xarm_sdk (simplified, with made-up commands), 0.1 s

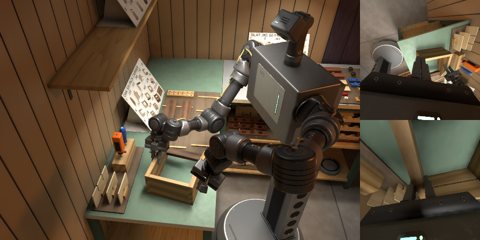R 604 -131 114, 19 27 -94, -82 57 0, 20. L 499 224 310, 21 -24 -95, 62 -72 32, 0. Base. Camera 745 919 1264, -19 -74 -65, -96 27 -3
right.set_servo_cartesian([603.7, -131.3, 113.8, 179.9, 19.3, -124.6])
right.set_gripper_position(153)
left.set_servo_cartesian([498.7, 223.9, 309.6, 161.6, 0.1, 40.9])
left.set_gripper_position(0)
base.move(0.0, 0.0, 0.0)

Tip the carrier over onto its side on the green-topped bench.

right.set_servo_cartesian([603.6, -130.7, 114.6, 180.0, 19.5, -124.6])
right.set_gripper_position(0)
left.set_servo_cartesian([498.3, 223.5, 309.9, 161.6, 0.1, 40.9])
left.set_gripper_position(39)
base.move(0.1, 0.0, 0.0)
